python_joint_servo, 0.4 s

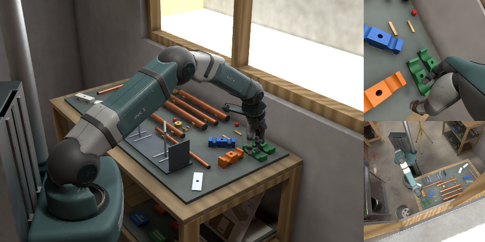R joints -37 58 67 35 -15, 590 404 57, -12 -29 -95, 62 72 -30, 27, tips 15 18 124, 15 77 126, 6 44 75. Torso joints 611. Base. Camera 210 -829 853, 10 88 -47, 99 -11 -1
arm.servo_j([-0.643, 1.013, 1.166, 0.611, -0.261])
arm.gripper.move(0.027)
arm.move_thumb(0.015, 0.018, 0.124)
arm.move_index(0.015, 0.077, 0.126)
arm.move_middle(0.006, 0.044, 0.075)
torso.move(0.611)
base.move(0.000, 0.000, 0.000)

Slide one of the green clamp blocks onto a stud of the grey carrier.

arm.servo_j([-0.657, 1.061, 1.042, 0.601, -0.168])
arm.move_index(0.015, 0.076, 0.126)
